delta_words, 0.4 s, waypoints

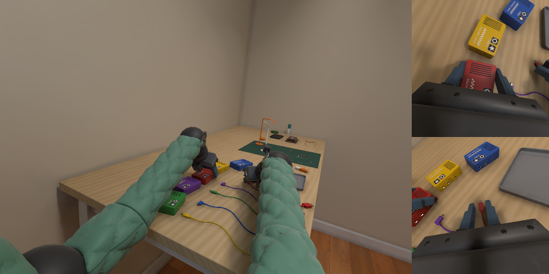R 200 341 785, -15 60 79, 98 0 18, 24. L 36 338 823, 31 75 58, 89 -1 -46, 63. Camera 360, 2 23 97, 100 -9 0

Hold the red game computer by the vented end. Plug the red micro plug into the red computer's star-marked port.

R down 2 away 1 L right 0 tipaway 0 close 10
